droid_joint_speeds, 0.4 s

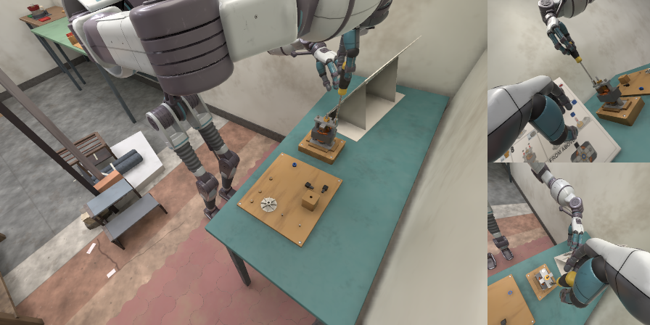R joints 119 12 -93 90 115 -72 -43, 603 187 1150, 12 -22 -97, -45 86 -25, 40, tips 21 28 153, 34 88 154, 9 88 154. L joints -15 40 29 126 95 -37 -48, 498 394 958, 53 -31 -79, -67 41 -61, 40, tips 21 -28 153, 30 -89 155, 6 -89 154. Torso joints 508. Base. Camera 802 -479 1524, -48 45 -76, 78 62 -12

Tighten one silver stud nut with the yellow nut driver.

[-0.11, -0.24, 0.15, -0.27, 0.12, -0.82, -1.90, 0.66, 0.000, 0.000, 0.000, 0.000, 0.000, 0.000, 0.000, 0.000, 0.000, 0.00, 0.00, 0.01, 0.01, 0.00, 0.00, 0.01, 0.66, 0.000, 0.000, 0.000, 0.000, 0.000, 0.000, 0.000, 0.000, 0.000, -0.003, 0.000, 0.000, 0.000]
